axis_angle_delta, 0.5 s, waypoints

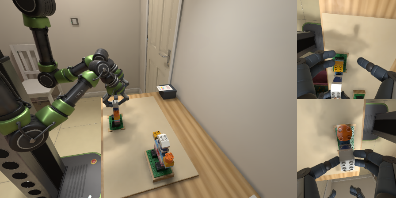R 386 16 150, -9 11 -99, -99 -7 8, 26, tips 0 -21 127, 12 23 130, -12 22 130. L 402 159 154, 0 0 -100, 100 4 0, 47, tips 0 32 129, 12 -31 131, -12 -32 131. Base. Camera 409 -617 601, 21 81 -55, 97 -22 5

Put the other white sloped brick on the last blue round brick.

right position: 1.6 0.9 2.7; rotation: -0.78 -0.61 -0.13 5.9; gripper: 3.5; thumb: 0.0 -0.5 0.0; index: 0.0 0.4 0.0; middle: 0.0 0.4 0.0
left position: 0.0 0.0 0.0; gripper: 4.8; thumb: 0.0 0.0 0.0; index: 0.0 0.0 0.0; middle: 0.0 0.0 0.0
base: 0.0 0.0 0.0
